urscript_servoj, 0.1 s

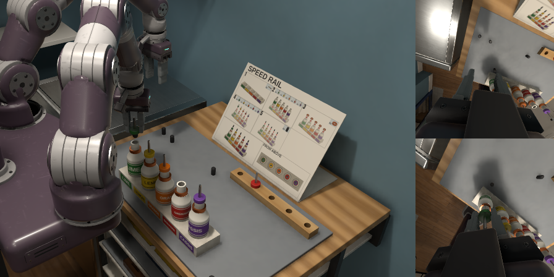R joints -49 37 22 83 0 32 0, 366 163 1058, 6 7 -100, 76 -65 0, 29. L joints 10 35 14 82 0 50 1, 514 272 1132, -1 0 -100, 18 -98 0, 47. Torso joints 875. Base. Camera -188 -831 1806, 53 63 -57, 78 -62 4
servoj([-0.8573, 0.6530, 0.3903, 1.4413, -0.0056, 0.5658, 0.0004]) # right
rq_move(177) # right
servoj([0.1779, 0.6068, 0.2419, 1.4321, -0.0029, 0.8648, 0.0095]) # left
rq_move(128) # left
set_torso([0.875])
set_base([0.000, 0.000, 0.0000])

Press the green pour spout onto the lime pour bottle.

servoj([-0.8612, 0.6496, 0.4095, 1.4607, -0.0063, 0.5314, 0.0045]) # right
rq_move(203) # right
